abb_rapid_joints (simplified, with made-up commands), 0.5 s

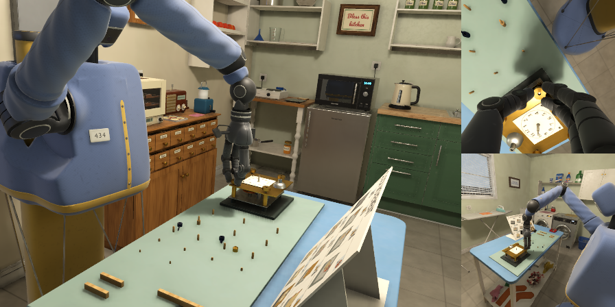R joints 128 9 -107 116 -63 29 50, 569 128 104, 0 0 -100, -84 54 0, 12, tips 0 -19 177, 15 16 178, -15 16 177. Torso joints 455. Base. Camera 1141 -781 472, -53 81 -26, 82 57 8
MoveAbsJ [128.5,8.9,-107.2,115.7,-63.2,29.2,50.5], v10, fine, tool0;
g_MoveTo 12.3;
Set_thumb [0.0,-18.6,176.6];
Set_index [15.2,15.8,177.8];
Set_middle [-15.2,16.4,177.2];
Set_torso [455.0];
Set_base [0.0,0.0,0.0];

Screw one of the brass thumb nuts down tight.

MoveAbsJ [124.5,9.8,-102.6,115.4,-69.1,27.5,104.5], v40, fine, tool0;
g_MoveTo 0.1;
Set_thumb [0.0,-10.4,173.7];
Set_index [15.2,9.6,175.4];
Set_middle [-15.2,12.8,175.9];
Set_base [0.0,0.1,0.0];
